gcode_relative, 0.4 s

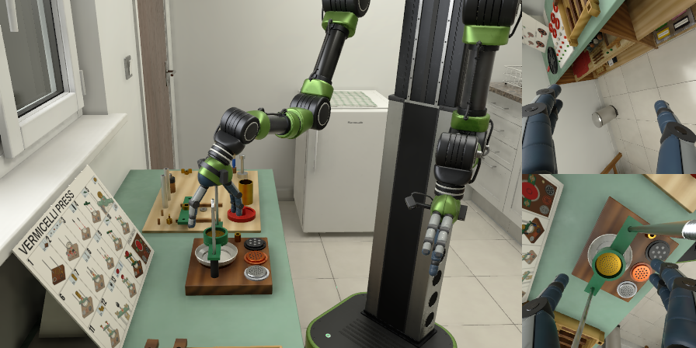R 683 -113 158, 3 -1 -100, -100 7 -3, 116, tips 0 -67 146, 12 66 147, -12 66 147. L 473 365 168, 67 24 -70, -66 -24 -71, 126, tips 0 75 145, 12 -74 147, -12 -74 147. Base. Camera 1292 731 683, -62 -69 -37, -74 67 1

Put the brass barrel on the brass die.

T1 G91 G1 X-48.2 Y-52.2 Z17.8 A0.0 B0.6 C-12.9 S83.7
T1 M100 (thumb) 0.0 12.9 0.3
T1 M100 (index) 0.0 -13.1 0.3
T1 M100 (middle) 0.0 -13.0 0.3
